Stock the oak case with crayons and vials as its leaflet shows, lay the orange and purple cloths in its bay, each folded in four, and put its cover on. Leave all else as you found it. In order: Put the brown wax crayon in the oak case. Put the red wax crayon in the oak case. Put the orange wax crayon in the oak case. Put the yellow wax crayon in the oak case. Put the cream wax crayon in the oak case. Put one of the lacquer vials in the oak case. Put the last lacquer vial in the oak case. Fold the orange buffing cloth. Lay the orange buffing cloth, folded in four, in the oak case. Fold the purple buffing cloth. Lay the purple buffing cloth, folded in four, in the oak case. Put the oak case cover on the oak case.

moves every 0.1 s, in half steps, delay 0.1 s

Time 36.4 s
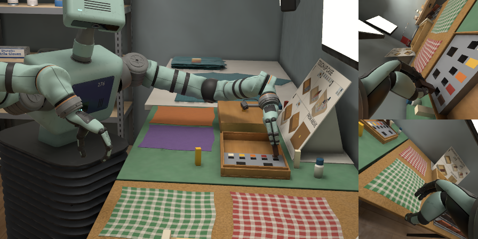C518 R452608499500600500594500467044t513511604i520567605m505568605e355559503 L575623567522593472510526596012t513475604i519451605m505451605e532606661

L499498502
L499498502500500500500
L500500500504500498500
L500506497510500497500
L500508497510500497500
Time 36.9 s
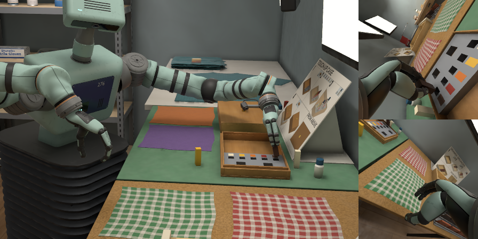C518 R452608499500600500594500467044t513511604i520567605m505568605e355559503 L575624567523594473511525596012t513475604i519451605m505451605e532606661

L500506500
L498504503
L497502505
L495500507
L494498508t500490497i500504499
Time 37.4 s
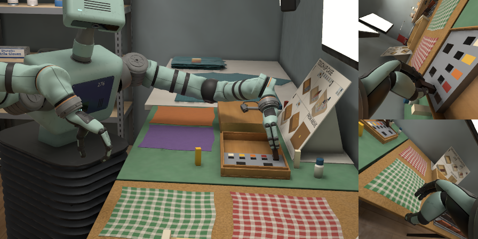C518 R452608499500600500594500467044t513511604i520567605m505568605e355559503 L575626567524594476511522597012t513475604i519451605m505451605e532606659

L498498503507500505500
L503498495515500513500
L507498490522500518500
L508498489525500520500
L509498491524500522500
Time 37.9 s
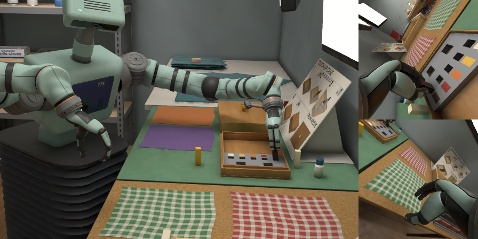C518 R452608499500600500594500467044t513511604i520567605m505568605e355559503 L576627566514598488510510599012t513475604i520450605m505451605e533602654

L509500491523498519500
L507500493518498515500
L503500495513500509500
L500504497
L497506500500500497500
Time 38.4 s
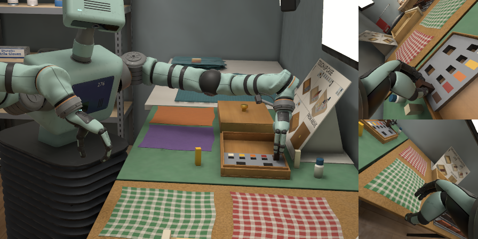C518 R452608499500600500594500467044t513511604i520567605m505568605e355559503 L578628564499600505509495599012t513475604i520451605m505451605e530592634

L497508505495500497500
L495508507495500497500
L495508507
L497508505498500499500
L498506503
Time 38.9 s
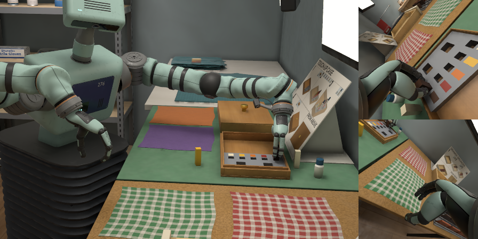C518 R452608499500600500594500467044t513511604i520567605m505568605e355559503 L577631564501600503509497600012t513475604i520450605m505451605e531595637

hold
hold
L499500502
hold
hold
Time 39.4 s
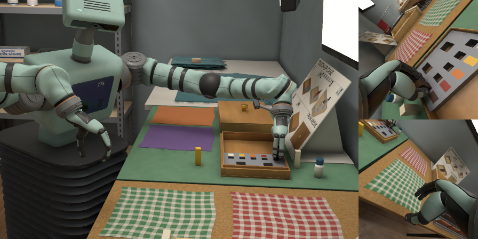C518 R452608499500600500594500467044t513511604i520567605m505568605e355560503 L577631564501600502509497600012t513475604i520451605m505451605e531596638

Lt500495499i499502499m500502499
Lt500500501i500501500m500501500
Lt500501500i500499500m500499500
Lt500501500i500498500m500498500
Lt500501499i500497500m500497500
Lt500502499i500497500m500497500
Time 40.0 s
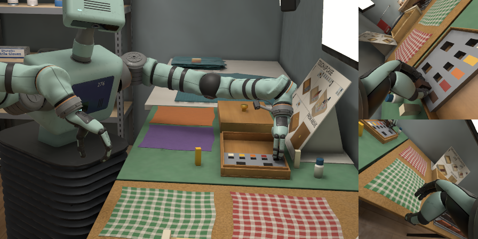C518 R452608499500600500594500467044t513511604i520567605m505568605e355559503 L578632564501600503509497600015t513477605i520449605m505449605e531596638

Lt500506500i500491500m500491500
Lt500504500
hold
hold
hold
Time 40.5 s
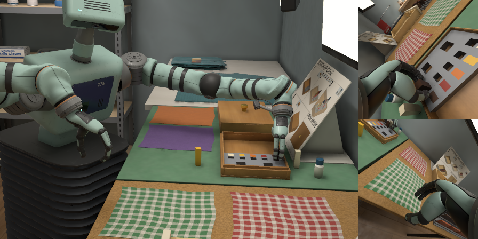C518 R452608499500600500594500467044t513511604i520567605m505568605e355559503 L578632564501600503509497600028t513481604i520441605m505441605e531596638

hold
L496486502
L495468504
L492452504
L489440505
L490438503
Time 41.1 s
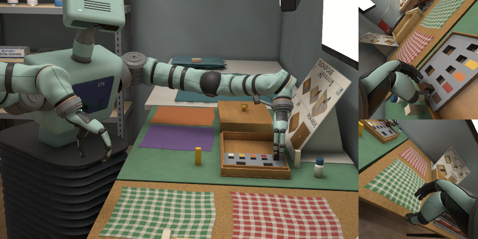C518 R452608499500600500594500467044t513511604i520567605m505568605e355559503 L577626564501600503509497600029t513482604i520440605m505440605e531594638

L493450503
L495468504
L496486502
hold
hold
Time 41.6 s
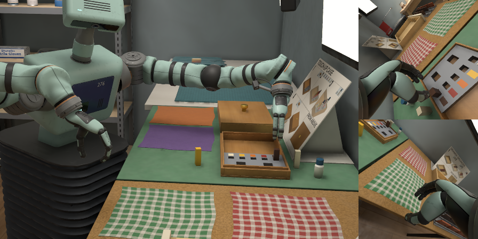C518 R452608499500600500594500467044t513511604i520567605m505568605e355559503 L576616564501600503509497600029t513482604i520440605m505440605e532589638

hold
hold
hold
L498496506
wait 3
B498504500
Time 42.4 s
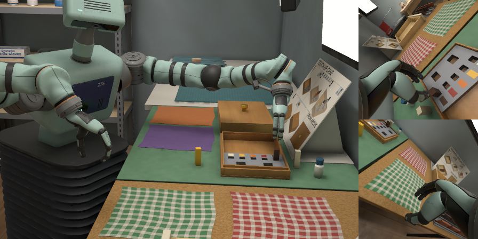C518 R452608499500600500594500467044t513511604i520567605m505568605e355559503 L576616565501600503509497600029t513482604i520440605m505440605e532589638

B492515500
B485528500
B481536501
B482536501
B486528500
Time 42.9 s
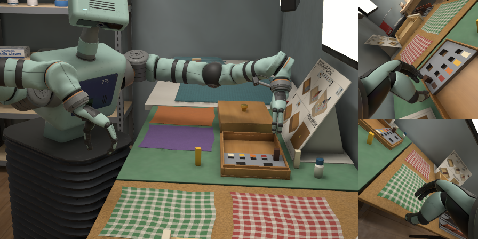C518 R454607517500600500595500468044t513511604i520567605m505568605e358559520 L579615583501600502509498600029t513482604i520440605m505440605e534589655

B493513500
hold
hold
hold
hold
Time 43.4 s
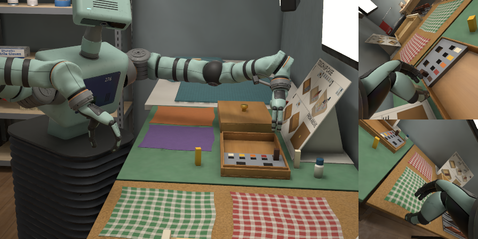C518 R455609518500600501595500467044t513511604i520567605m505568605e358560523 L579616584501600503509497600029t513482604i520440605m505440605e535589658

hold
hold
hold
hold
hold
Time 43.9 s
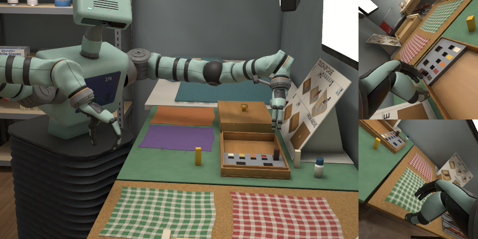C518 R455608519500600500595500467044t513511604i520567605m505568605e358559523 L579616585501600503509497600029t513482604i520440605m505440605e535589658

L499496529500490500500
L498498555500480500500
L499500578498472499500
L500498590497466500500
L501498596499464502500
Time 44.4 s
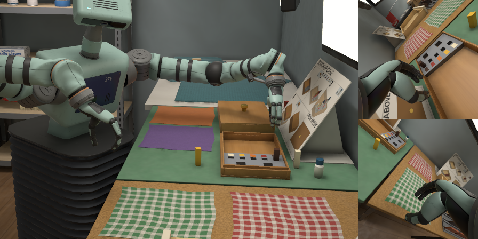C518 R455608519500600500595500467044t513511604i520567605m505568605e358559523 L579616600502600502489498599029t513482604i520440605m505440605e537593679

L498498597500464503500
L498498597499462502500
L501498596499462502500
L501498596500464503500
L501498596502464501500
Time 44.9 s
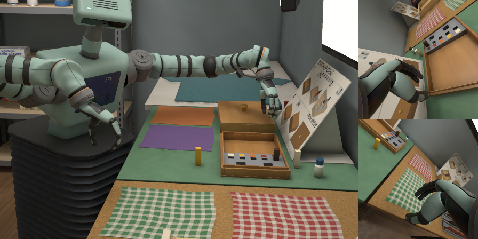C518 R455608519500600500595500467044t513511604i520567605m505568605e358559523 L580616623501600502458499591029t513482604i520440605m505440605e534591701

L501498596500464500500
L499498595499464502500
L499498595499462502500
L499498595500462500500
L499498595502464501500
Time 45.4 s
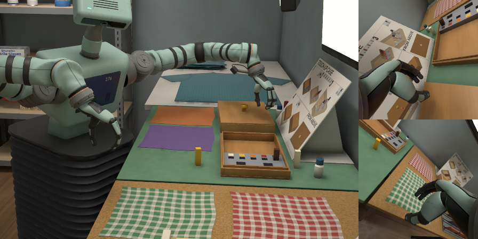C518 R455608519500600500595500467044t513511604i520567605m505568605e358560523 L580616649500600501429499570029t513482604i520440605m505440605e523580724

L499496595502464501500
L500496593500464500500
L499498595500464500500
L499498595500462500500e454436502
L499498595500462500500
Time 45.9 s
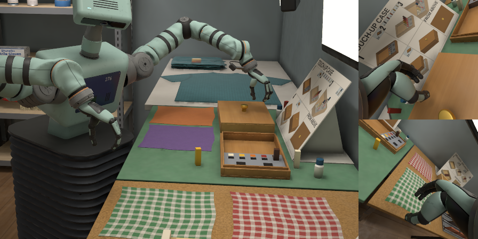C518 R455608519500600500595500467044t513511604i520567605m505568605e358560523 L581617675500600501409499542029t513482604i520440605m505440605e507556731

L503498593500464500500
L508498586502464501500
L519500577502462501500
L531502568500462500500
L546504557501464498500
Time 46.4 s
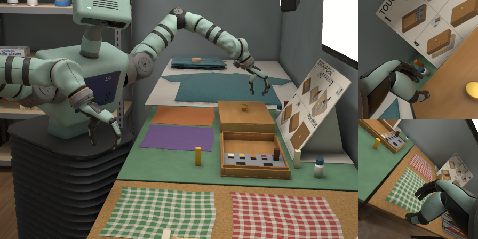C518 R455608519500600500595500467044t513511604i520567605m505568605e358560523 L585617698499600500400499507029t513482604i520440605m505440605e499546731

L558504546501464498500
L571506535501464498500
L581506527501464498500
L586508524501462498500
L584510523501462498500
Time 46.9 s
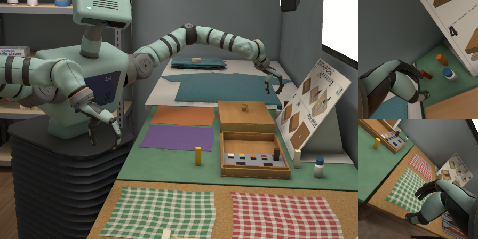C518 R455608519500600500595500467044t513511604i520567605m505568605e358560523 L604619708499600500404499473029t513482604i520440605m505440605e511562731

L570510515502470497500
L550506506502478497500
L523500502502488497500
L504498498
hold
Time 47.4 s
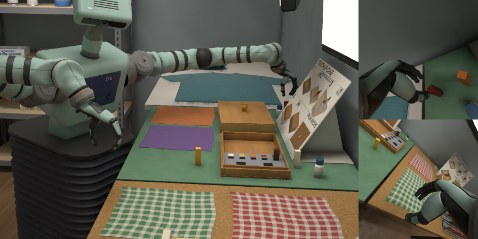C518 R455608519500600500595500467044t513511604i520567605m505568605e358560523 L618621711500600499411499454029t513482604i520440605m505440605e525585721

hold
hold
hold
L497496498
L495496497
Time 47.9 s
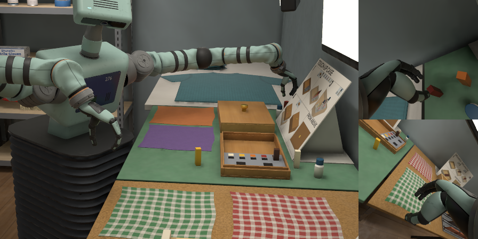C518 R455608519500600500595500467044t513511604i520567605m505568605e358560523 L618622711500600500411500454029t513482604i520440605m505440605e525586721

L497496498
hold
hold
hold
L494512501500498500500
L493526503
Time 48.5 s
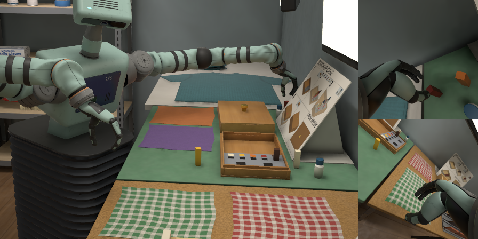C518 R455608519500600500595500467044t513511604i520567605m505568605e358560523 L618622711500600500411500454029t513482604i520440605m505440605e525586721

L496532502
L497532500
L497530500
L497524500
L496512502
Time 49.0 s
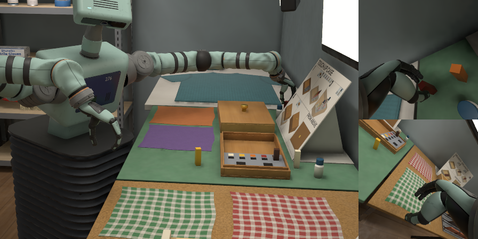C518 R455608519500600500595500467044t513511604i520567605m505568605e358560523 L618631711500600500412500453029t513482604i520440605m505440605e525589722

hold
hold
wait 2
Lt500498500i500502500m500503500
Lt500496500i500505500m500505500
Lt500496500
